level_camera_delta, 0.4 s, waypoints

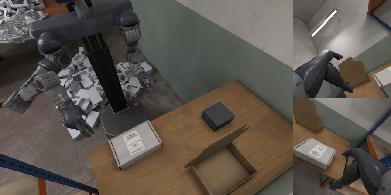R -314 593 322, 24 97 0, 44 -11 -89, 96, tips 15 -12 123, 24 104 125, 6 106 125, -10 40 66, -21 39 59. L -27 611 500, 43 41 -81, -19 91 36, 96, tips 15 12 123, 24 -102 126, 7 -106 126, -10 -40 66, -22 -39 59. Base. Camera 1643, -6 79 61, 100 8 0

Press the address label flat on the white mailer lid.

R500500500499500500500t500500500i500502500m500500500r500500500l500500499 L499499502t500500500i500496498m500500500r500500500l500500500 B500501500
